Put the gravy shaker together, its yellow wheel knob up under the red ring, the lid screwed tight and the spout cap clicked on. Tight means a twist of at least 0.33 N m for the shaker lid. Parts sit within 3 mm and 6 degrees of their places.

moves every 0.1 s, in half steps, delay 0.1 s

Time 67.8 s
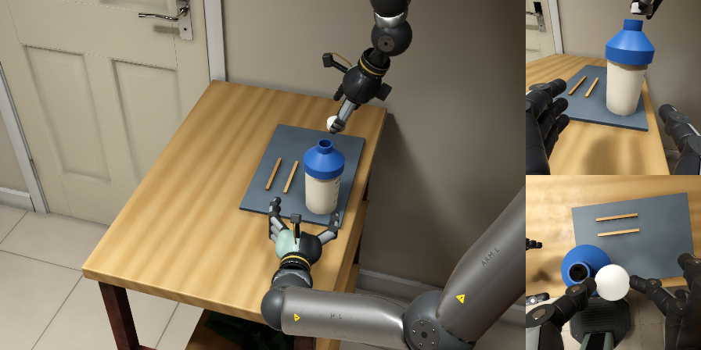C540 R535696524463592511528500596034t500472644i523577645m500524646r477580645e586600579 L516728488517509598599500483104t500562645i523441646m500440647r477440647e558679382

R492498471500490500500e479500484
hold
hold
hold
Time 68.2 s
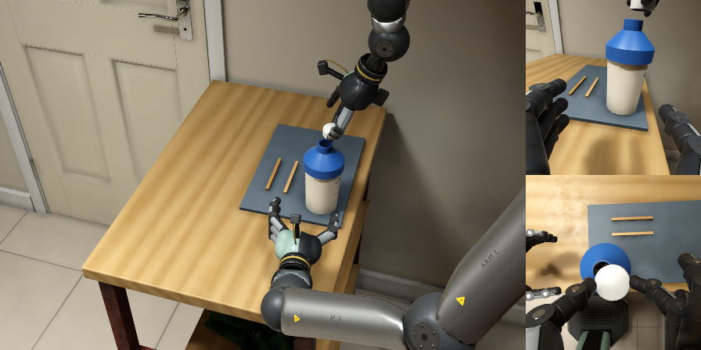C540 R534696520463592510524500597034t500472644i523577645m500524646r477580645e583600577 L517728489517509598599500483104t500562645i523441646m500440647r477440647e558680381

R489502489498500502500
R477506482
R481510484
R493510491
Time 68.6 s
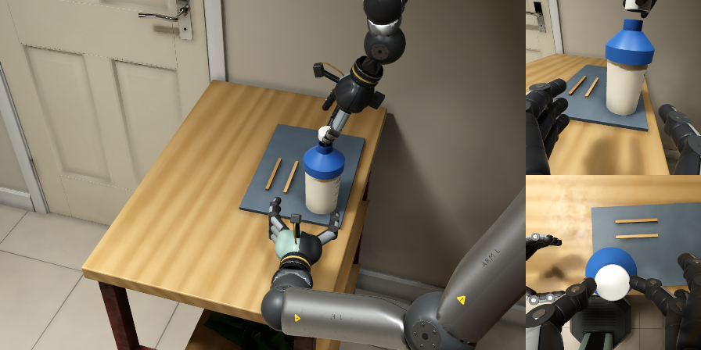C540 R530697517462592509524501597034t500472644i523577645m500524646r477580645e580601575 L517728488517509598599500483104t500562645i523441646m500440647r477440647e558680381

R500512498
R502514500
R502514500
R502514498
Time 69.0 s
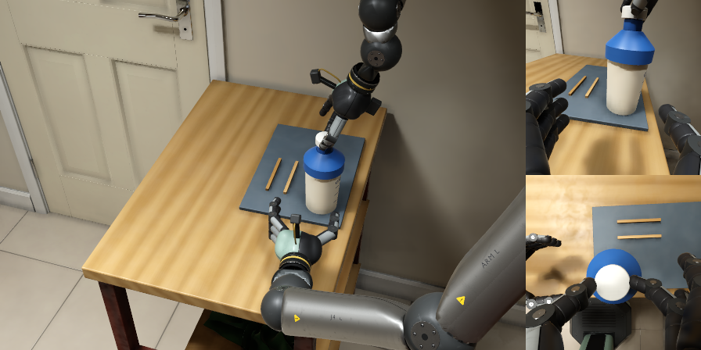C540 R530700517462592509524501597034t500472644i523577645m500524646r477580645e580603574 L517728488517509598599500483104t500562645i523441646m500440647r477440647e558680381

R502514498
R502514500
R502514500
R502512500
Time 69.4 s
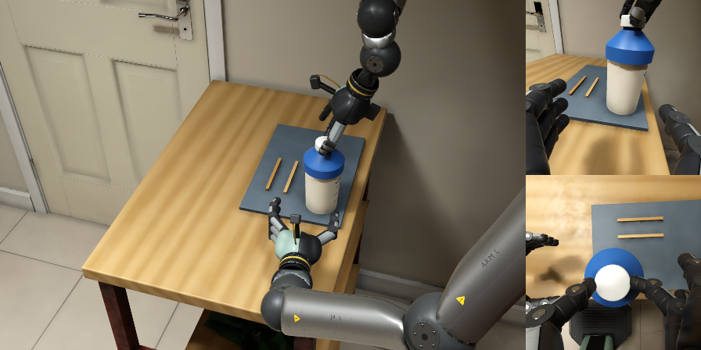C540 R530703517462592509524501597034t500473644i523577645m500524646r477580645e580605574 L517728488517509598599500483104t500562645i523441646m500440647r477440647e558680381

R500516500
R498520500
R500518500 L500500500
R502514502
